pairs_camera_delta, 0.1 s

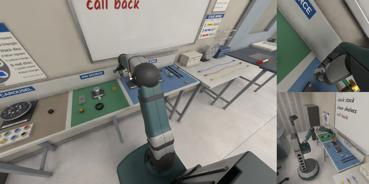R -148 -143 849, 11 67 74, -52 -60 62, 4, tips 15 31 125, 16 56 125, 6 44 64. Base. Head -27 44. Camera 566, 0 -72 -69

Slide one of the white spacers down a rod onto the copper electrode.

position x=+13 y=-42 z=-37 rotation rx=+0.0 ry=+0.7 rz=+0.7 grip=-4 thumb thumb_x=+2 thumb_y=+12 thumb_z=-3 index index_x=+2 index_y=-11 index_z=-4 middle middle_x=+0 middle_y=+1 middle_z=-2 | base forward=+0 left=+0 turn_left=+0.0
